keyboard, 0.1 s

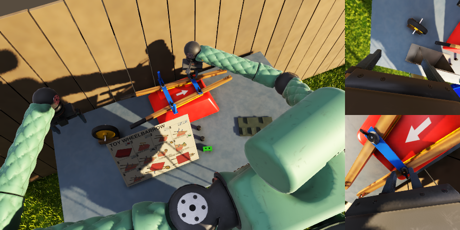R 33 1129 914, 0 100 0, -100 0 8, 34. L -517 910 489, 0 100 0, 91 0 42, 109. Base. Camera 1303, -7 87 50, 100 8 0

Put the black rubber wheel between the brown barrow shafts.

R> d15 r19 s2 L> d3 f16 w10 q8 x40
